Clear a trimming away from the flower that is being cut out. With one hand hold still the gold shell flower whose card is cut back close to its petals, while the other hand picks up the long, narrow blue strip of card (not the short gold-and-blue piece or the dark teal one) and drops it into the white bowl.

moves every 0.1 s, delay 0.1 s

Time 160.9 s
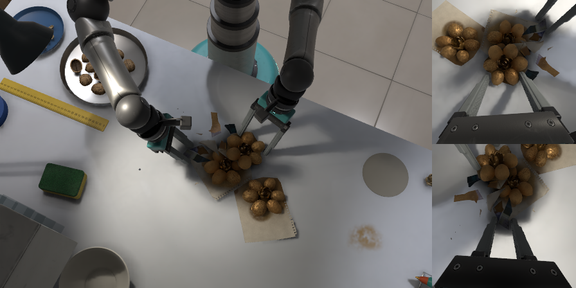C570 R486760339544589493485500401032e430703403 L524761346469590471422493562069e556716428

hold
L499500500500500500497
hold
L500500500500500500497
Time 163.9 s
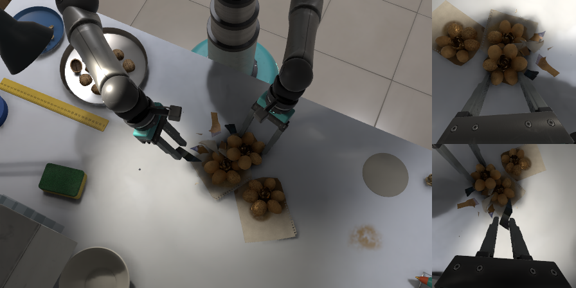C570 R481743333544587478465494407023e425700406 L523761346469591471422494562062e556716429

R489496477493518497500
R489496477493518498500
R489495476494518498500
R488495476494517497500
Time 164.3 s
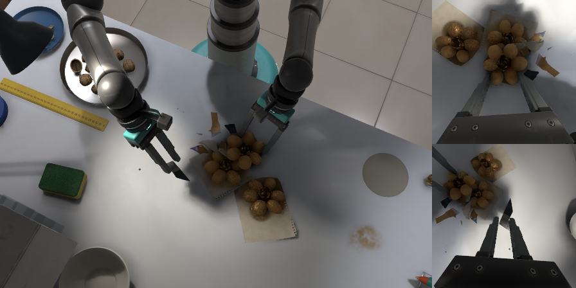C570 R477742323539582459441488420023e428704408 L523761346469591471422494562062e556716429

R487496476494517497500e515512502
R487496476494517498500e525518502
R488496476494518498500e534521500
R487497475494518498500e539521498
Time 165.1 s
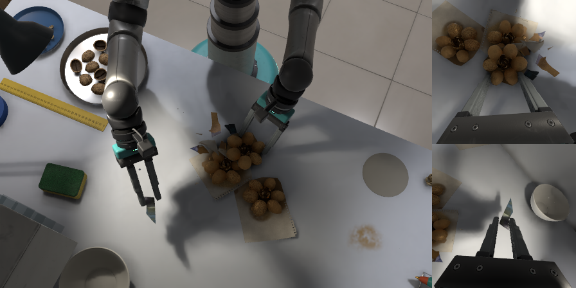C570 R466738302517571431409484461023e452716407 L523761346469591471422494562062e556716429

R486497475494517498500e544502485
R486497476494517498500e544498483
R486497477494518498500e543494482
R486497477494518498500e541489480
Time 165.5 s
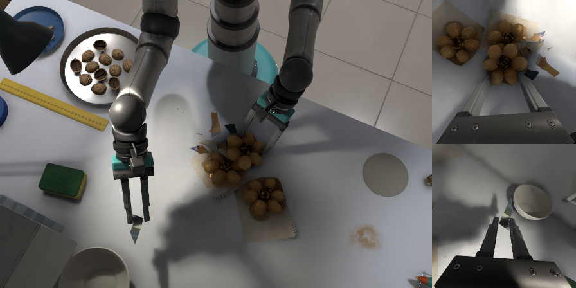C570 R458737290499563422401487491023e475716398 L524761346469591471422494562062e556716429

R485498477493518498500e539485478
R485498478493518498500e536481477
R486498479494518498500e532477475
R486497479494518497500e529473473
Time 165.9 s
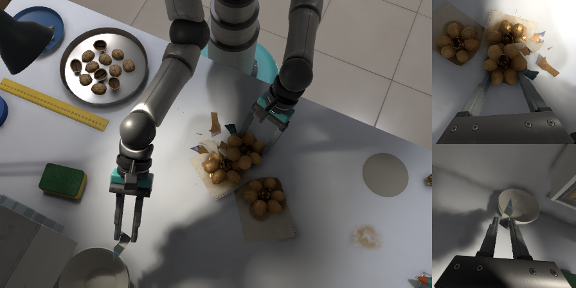C570 R452736281479556420402491519023e491708388 L523761346469591471422494562062e556716429

R486498481494519497500e525469472
R486498483494518498500e520466471
R489498485495515498500e513466473
R488498487496512499500e507464473
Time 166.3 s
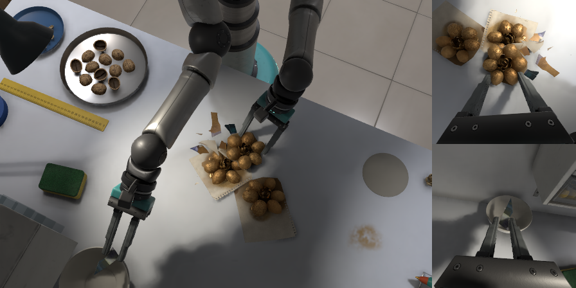C570 R446736273461551423410497544023e499695376 L524761346469590471422494562062e556716429

R490498488497509499500e502460472
R493500486e493464474
R494501486499501500500e485471478
R496500491e488484487
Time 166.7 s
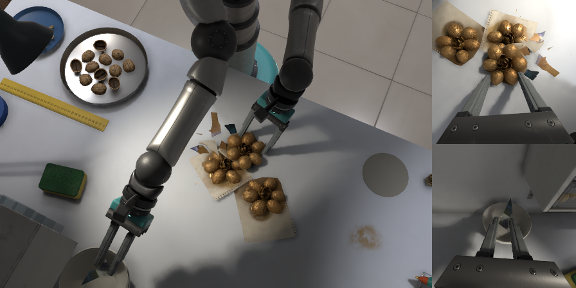C570 R443736267454549426415500552023e496680365 L524761346469590471422494562062e556716429

Re496495496
hold
hold
hold
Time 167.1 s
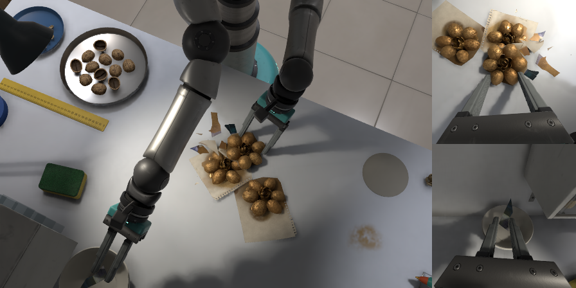C570 R442736265454549426415500552023e496678364 L524761346469591471422494562062e556716429

hold
R499501501
hold
hold
R499502500
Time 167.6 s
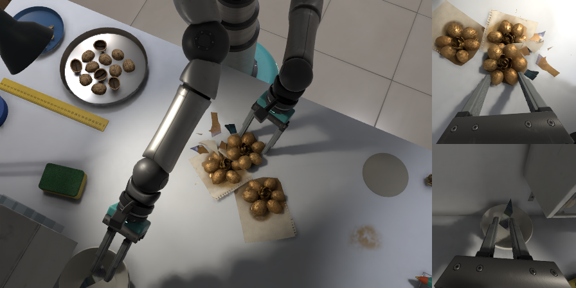C570 R442737265454549426415500553023e495679364 L524761346469591471422494562062e556716429

R498508501
R497514501e489496495
R498516500e485494493
R500511499499500499516e487495494
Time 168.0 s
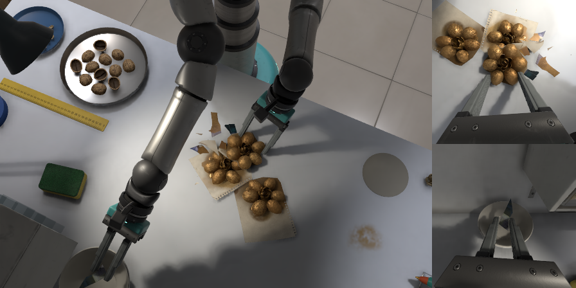C570 R441742266454549426415500552023e491677363 L523761346469591471422494562062e556716429

R500507500e493498497
Re497499499
hold
R500499501
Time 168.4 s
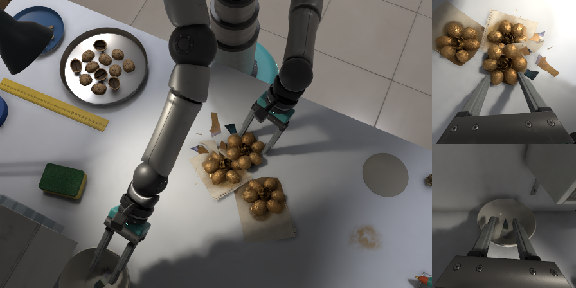C570 R441744266454549426415500553039e489677362 L524761346469591471422494562062e556716429

R502495505502500500500e514507507
R507487508503500499500 L500500500500500500513
R517479510506500496500e533493508 L500499500
R525478513510500493500e533468501 L500498500
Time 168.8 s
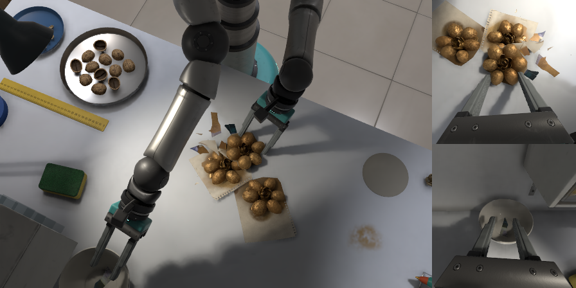C570 R443740268455552427415500553039e495679365 L523761346469591471422494562067e556716429

R530484516511500493500e527454496 L500497499
R533492517511500493500e520455497 L501496500
R528498513509500495500e513471500 L503492503
R518501509505500497500e508488501 L505486505
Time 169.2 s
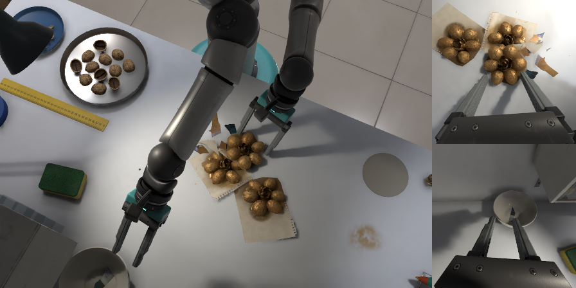C570 R457734275461568438415500553039e508661365 L524758346469591471422494562075e556716429

R508501504502500498500 L508477508
R503501501501500499500 L511471510
L511470510
L510473509e508499498
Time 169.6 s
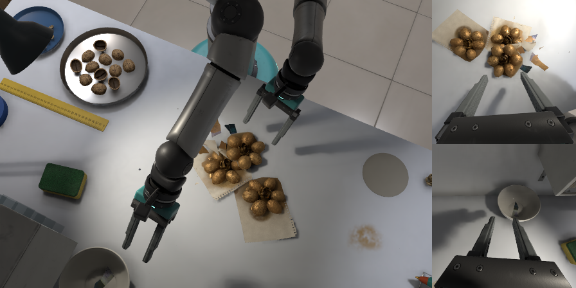C570 R460734276462570439415500553039e509660365 L528747350469590470422494562075e558717430

L508480507
L505487505
L502494502
hold
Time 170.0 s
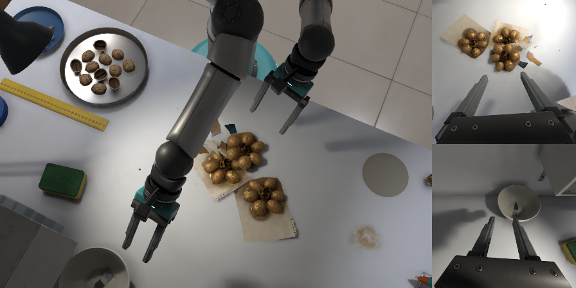C570 R459734276462570439415500553039e509660365 L530740352469590471422494562075e560716429

hold
L500500500
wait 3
R501500499
hold
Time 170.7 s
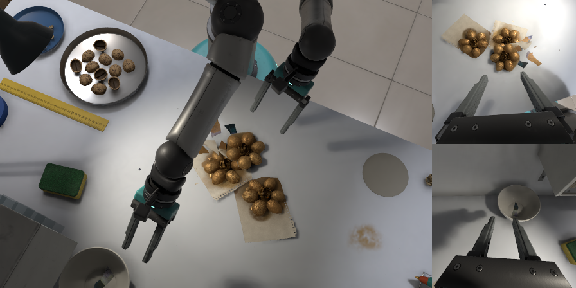C570 R460734276462570439415500553039e509660365 L531740352469591471422494562075e560716429

hold
hold
hold
hold
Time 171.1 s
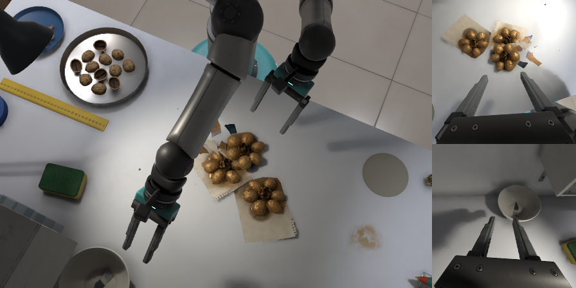C570 R460734276462570439415500553039e509661365 L531740352469591471422494562075e560716429

hold
hold
hold
hold
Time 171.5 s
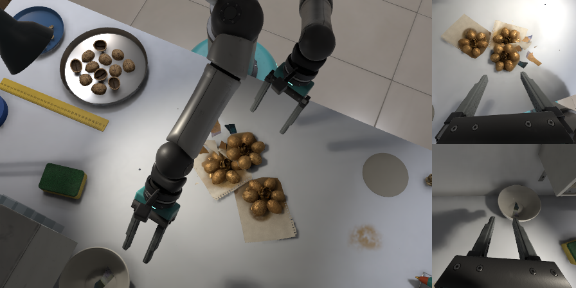C570 R460734276462570439415500553039e509661365 L531740352469591471422494562075e560716429

done
